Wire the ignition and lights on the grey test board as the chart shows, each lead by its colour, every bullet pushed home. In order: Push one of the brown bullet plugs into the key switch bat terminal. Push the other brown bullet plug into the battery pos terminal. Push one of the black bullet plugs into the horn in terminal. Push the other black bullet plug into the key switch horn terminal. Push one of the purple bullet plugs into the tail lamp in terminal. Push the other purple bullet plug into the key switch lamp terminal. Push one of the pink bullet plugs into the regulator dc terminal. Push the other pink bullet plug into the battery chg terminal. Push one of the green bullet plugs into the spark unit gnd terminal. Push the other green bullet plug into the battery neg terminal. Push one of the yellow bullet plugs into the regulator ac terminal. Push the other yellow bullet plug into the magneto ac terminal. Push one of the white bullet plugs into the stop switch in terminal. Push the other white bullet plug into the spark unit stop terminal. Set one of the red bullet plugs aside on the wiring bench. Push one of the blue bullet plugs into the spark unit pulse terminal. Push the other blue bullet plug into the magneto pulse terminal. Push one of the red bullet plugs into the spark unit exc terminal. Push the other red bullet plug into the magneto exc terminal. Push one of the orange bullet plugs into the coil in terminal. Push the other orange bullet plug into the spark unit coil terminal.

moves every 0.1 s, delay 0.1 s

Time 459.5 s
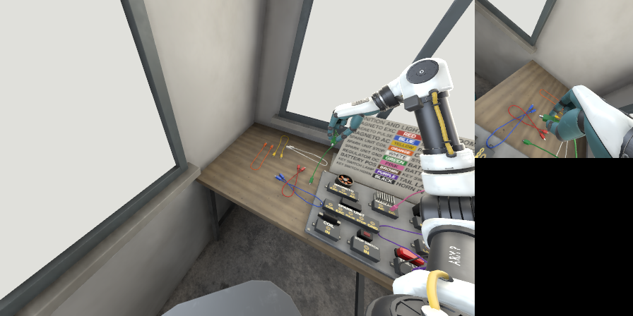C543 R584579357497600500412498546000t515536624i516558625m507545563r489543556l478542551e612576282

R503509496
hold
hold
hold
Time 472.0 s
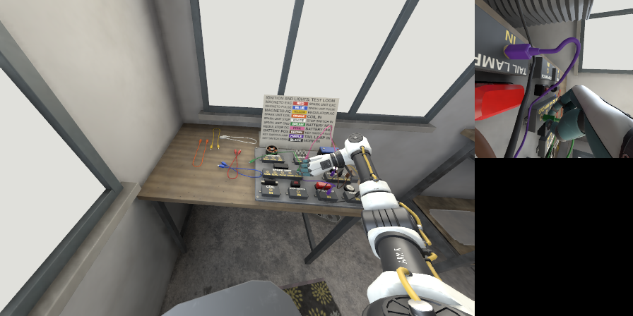C542 R576635375454568557420495441000t516537624i519558626m507545563r489543556l478542551e595599291

hold
hold
hold
R502502503
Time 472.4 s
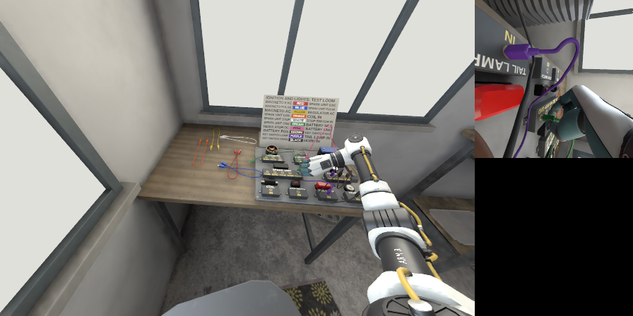C542 R576635375454568557420495441000t517537624i519558626m507545563r489543556l478542551e595599291

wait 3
R502503503t503511496i500485494
R503505503t501502499i500498499
R504506503t500498500i500502500
Rt501497500i501504500
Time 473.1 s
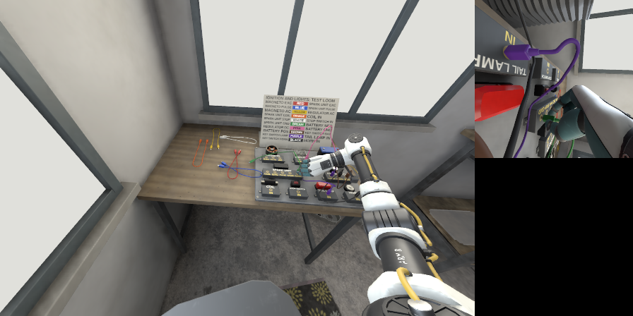C542 R576635375454568557420496441001t516536624i519558626m507545563r489543556l478542551e595599291

Rt501496500i501504500
Ri500502500
Rt499498500i498502500m500499503r500499502l500499502
Ri497501500m500499507r500499504l500499503
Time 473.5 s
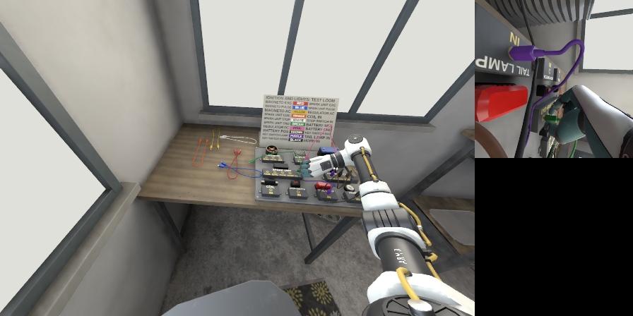C542 R577636374454568557420495441007t517532624i520563626m507545563r489543556l478542551e595599291

Rt498499501m500498507r501497505l501498505
R502501504i498500500m499500506r500499506l501499503
R502498504m499500504l501498503
R501494504r500501503l501499503
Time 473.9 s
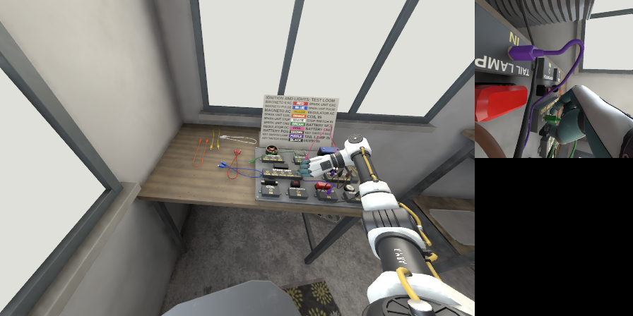C542 R577636375454568557420495441008t515531624i516564626m507543571r490540562l478540556e595599291

R501490505m500500502r500500502
R500488505r500500502l500500502
R500488505
R501494504
